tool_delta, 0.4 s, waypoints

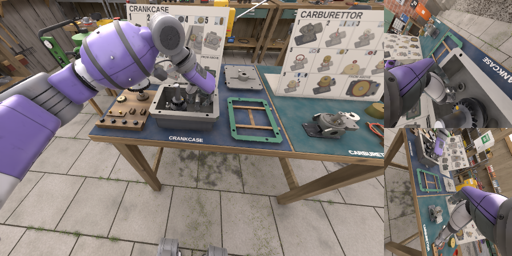R 413 111 109, 35 91 23, -54 0 84, 96, tips 15 -12 123, 21 106 124, 4 106 125, -13 107 122. L 21 294 358, -13 96 25, -98 -15 9, 18, tips 15 -23 124, 15 -71 125, 6 -42 73, -10 -40 66. Base. Camera 353, 0 77 63, 100 0 0

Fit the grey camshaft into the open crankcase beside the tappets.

R500500500t500500500 L473535368500499496499t500500500i500501500m500500501r500500499
